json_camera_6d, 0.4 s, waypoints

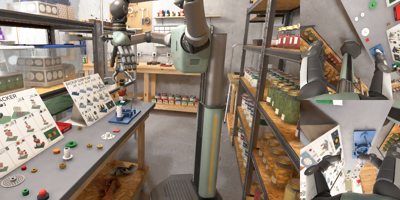R -217 -126 1677, -1 100 -8, 98 -1 -20, 41, tips 0 -31 129, 23 99 132, 0 28 131, -23 102 129. L -132 -155 1005, -1 97 26, -62 -21 75, 126, tips 0 76 145, 23 -74 147, 0 -74 147, -23 -74 147. Base. Camera 502, 1 -97 -25
{"right": {"position": [-0.217, -0.126, 1.677], "rotation": [0.196, 0.081, 0.977, 0.981, -0.006, -0.196], "gripper": 0.041, "thumb": [0.000, -0.031, 0.129], "index": [0.023, 0.099, 0.132], "middle": [0.000, 0.028, 0.131], "ring": [-0.023, 0.102, 0.129]}, "left": {"position": [-0.132, -0.155, 1.005], "rotation": [-0.781, 0.154, -0.605, -0.624, -0.206, 0.754], "gripper": 0.126, "thumb": [0.000, 0.076, 0.145], "index": [0.023, -0.074, 0.147], "middle": [0.000, -0.074, 0.147], "ring": [-0.023, -0.074, 0.147]}, "base": [0.000, 0.000, 0.000]}

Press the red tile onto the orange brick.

{"right": {"position": [-0.209, -0.064, 1.548], "rotation": [0.202, 0.059, 0.977, 0.979, 0.010, -0.203], "gripper": 0.042, "thumb": [0.000, -0.031, 0.129], "index": [0.023, 0.104, 0.127], "middle": [0.000, 0.029, 0.131], "ring": [-0.023, 0.102, 0.130]}, "left": {"position": [-0.132, -0.154, 1.004], "rotation": [-0.781, 0.154, -0.605, -0.624, -0.205, 0.754], "gripper": 0.126, "thumb": [0.000, 0.076, 0.145], "index": [0.023, -0.074, 0.147], "middle": [0.000, -0.074, 0.147], "ring": [-0.023, -0.074, 0.147]}, "base": [0.000, 0.000, 0.000]}
